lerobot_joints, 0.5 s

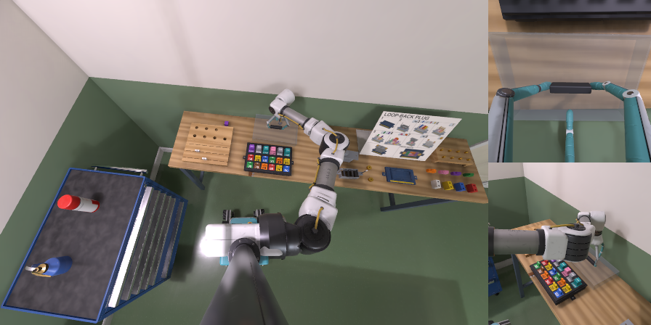R joints 80 32 -98 71 81 -71 -10, 717 -236 51, 10 -1 -99, 62 78 5, 79, tips 0 -48 199, 43 28 200, -33 19 198. Torso joints 466. Base. Camera 36 -9 1110, 36 0 -93, -1 -100 0
{"j1.pos": 79.8, "j2.pos": 31.7, "j3.pos": -97.5, "j4.pos": 71.1, "j5.pos": 80.8, "j6.pos": -70.9, "j7.pos": -9.7, "grip.pos": 45, "thumb_x.pos": 0.0, "thumb_y.pos": -48.3, "thumb_z.pos": 199.3, "index_x.pos": 42.7, "index_y.pos": 28.4, "index_z.pos": 199.5, "middle_x.pos": -32.5, "middle_y.pos": 19.0, "middle_z.pos": 198.5, "t1.pos": 466.5, "forward.pos": 0.0, "left.pos": 0.0, "turn_left.pos": 0.0}

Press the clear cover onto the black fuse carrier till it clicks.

{"j1.pos": 85.3, "j2.pos": 34.5, "j3.pos": -97.3, "j4.pos": 77.2, "j5.pos": 83.3, "j6.pos": -75.5, "j7.pos": -7.4, "grip.pos": 34, "thumb_x.pos": 0.0, "thumb_y.pos": -37.0, "thumb_z.pos": 198.4, "index_x.pos": 32.6, "index_y.pos": 13.0, "index_z.pos": 198.1, "middle_x.pos": -30.5, "middle_y.pos": 17.4, "middle_z.pos": 198.3, "t1.pos": 465.8, "forward.pos": 0.0, "left.pos": 0.1, "turn_left.pos": 0.0}
